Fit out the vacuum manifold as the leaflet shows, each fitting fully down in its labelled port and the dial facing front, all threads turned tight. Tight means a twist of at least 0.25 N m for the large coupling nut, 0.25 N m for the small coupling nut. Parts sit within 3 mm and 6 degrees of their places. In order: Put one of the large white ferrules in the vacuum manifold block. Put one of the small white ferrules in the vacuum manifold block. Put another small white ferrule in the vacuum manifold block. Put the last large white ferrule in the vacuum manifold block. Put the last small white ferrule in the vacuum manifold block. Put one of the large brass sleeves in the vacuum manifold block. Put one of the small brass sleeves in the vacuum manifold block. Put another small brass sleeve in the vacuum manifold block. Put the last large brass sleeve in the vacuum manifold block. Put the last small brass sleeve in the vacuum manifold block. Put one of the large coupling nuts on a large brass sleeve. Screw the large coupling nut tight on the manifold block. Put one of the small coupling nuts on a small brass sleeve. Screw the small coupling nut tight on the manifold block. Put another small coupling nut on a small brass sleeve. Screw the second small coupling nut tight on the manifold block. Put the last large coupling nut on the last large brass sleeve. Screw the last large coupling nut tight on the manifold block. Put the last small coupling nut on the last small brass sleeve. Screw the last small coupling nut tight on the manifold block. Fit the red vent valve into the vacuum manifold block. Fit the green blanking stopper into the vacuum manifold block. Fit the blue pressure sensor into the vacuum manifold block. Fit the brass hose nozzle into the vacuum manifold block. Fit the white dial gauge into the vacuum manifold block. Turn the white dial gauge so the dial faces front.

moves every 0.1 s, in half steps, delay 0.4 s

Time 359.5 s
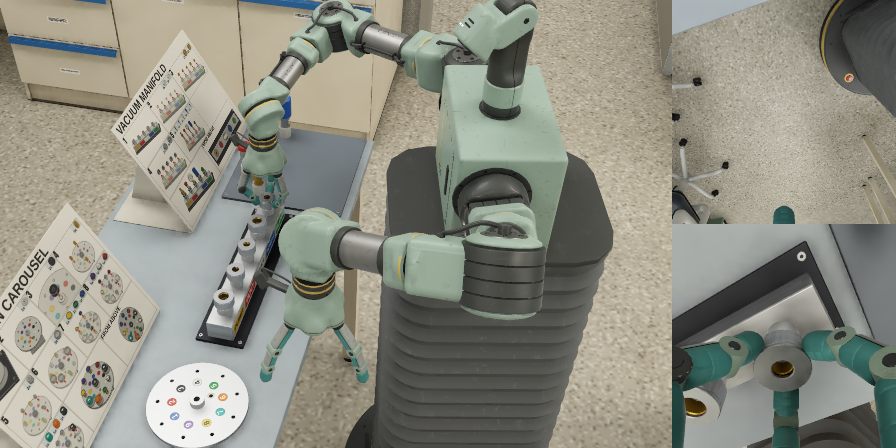C543 R462813612500600500598500521030t500477646i519510645m480514646e501739668 L492758460500600500501500600142t500582647i571459647m429459647e547675422

R500496496500652500500
R498496498500654500500
R498496498500654500500
R498496498500654500500
R498496498500652502500
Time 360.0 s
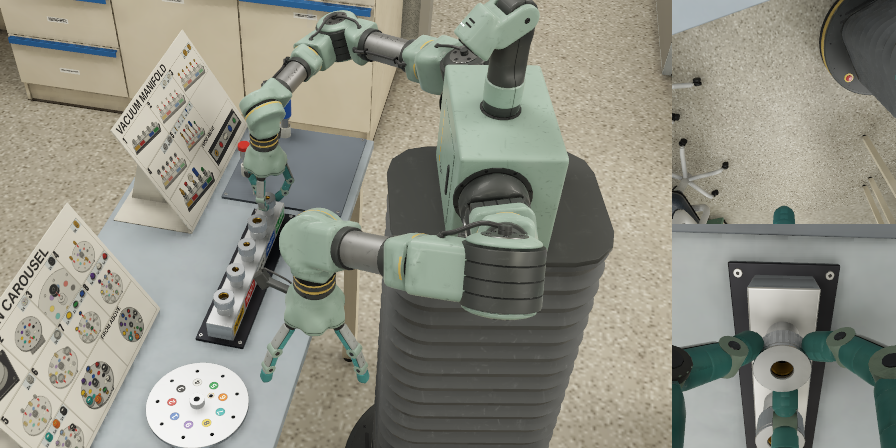C543 R463814612500600500568500426030t500477646i519511645m479513646e503745669 L492758460500600500501500600142t500582647i571459647m429459647e547675422

R498498500500652502500t500518492i478492488m522480485
R498496500500652502500
R498496502500646500500
R498496502500608500500
hold
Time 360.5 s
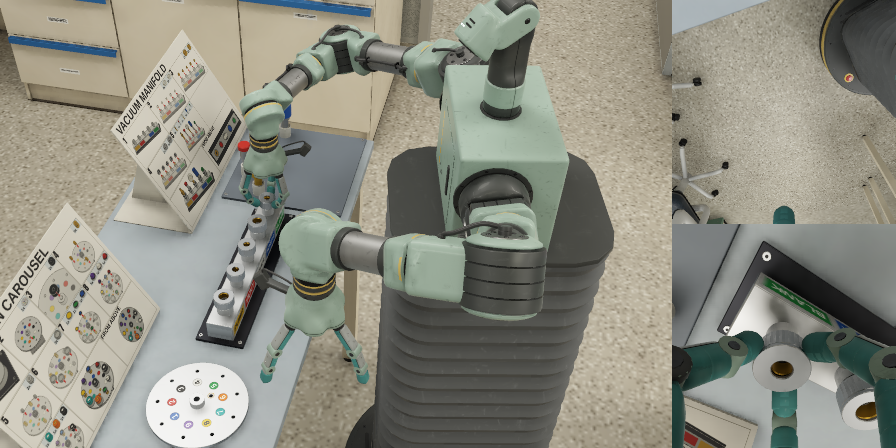C543 R463814611500600500471500404030t500477646i519511645m479513646e505753668 L492758460500600500501500600142t500582647i571459647m429459647e547675422

hold
R500496504500510502500
hold
hold
hold
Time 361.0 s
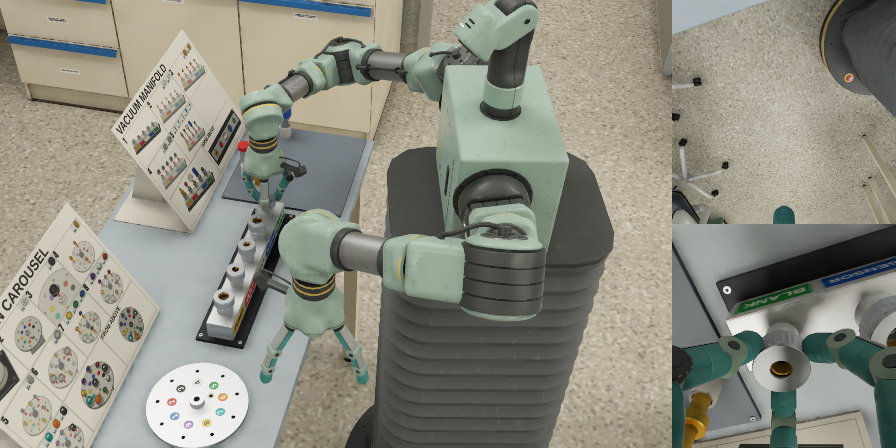C543 R462814611501600500413500451030t500476646i518511645m478512646e506760666 L492758459500600500501500600142t500582647i571459647m429459647e547675422

R500496504500498500500t500514494i484494492m518486490
R500496504500490500500t500505499i494498498m506495498
R500496504500450500500t500499500i501500500m499500500
R500498504500406502500t500498500i502501500m498501500
R500498504500372502500t500497500i502501500m498501500
R502498502500354500500i502501500m498502500
